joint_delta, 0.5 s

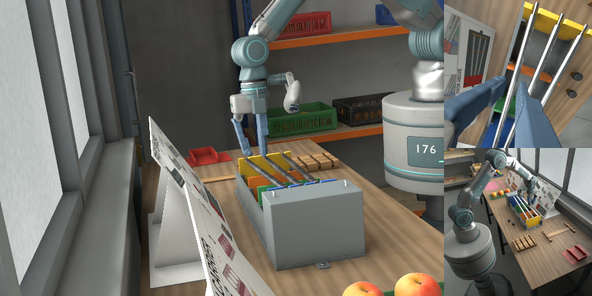R joints 37 44 88 6 47 -79, 545 -358 995, 6 4 -100, -62 78 -1, 23. Torso joints 272. Base. Camera 1727 211 1343, -84 -48 -24, -47 88 -11

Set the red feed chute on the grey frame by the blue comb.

R619497529489483381500 B500500500
